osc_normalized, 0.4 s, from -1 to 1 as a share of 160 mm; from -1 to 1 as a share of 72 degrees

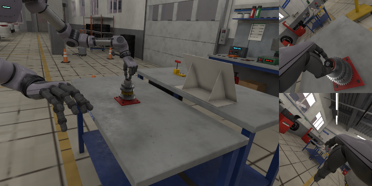R 536 -239 259, 66 -27 -70, 68 -19 71, 96, tips 15 -12 123, 26 105 124, 5 106 125, -16 106 122, -40 102 103. L 481 518 167, 0 1 -100, -78 63 0, 14, tips 18 -25 125, 22 -64 125, 5 -45 63, -12 -42 56, -28 -40 51. Base. Camera 768 -604 484, -17 92 -34, 98 20 7

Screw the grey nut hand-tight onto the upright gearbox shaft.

[0.000, 0.000, 0.000, 0.000, 0.000, 0.000, -1.00, 0.000, 0.000, 0.000, 0.000, 0.000, 0.000, 0.000, 0.000, 0.000, 0.000, 0.000, 0.000, 0.000, 0.000, 0.000, 0.002, -0.011, -0.005, -0.002, 0.001, -0.284, 1.00, -0.015, 0.000, 0.003, 0.000, 0.000, 0.000, 0.000, 0.000, 0.000, -0.001, -0.006, 0.001, -0.001, -0.006, -0.006, 0.000, 0.000, 0.000]
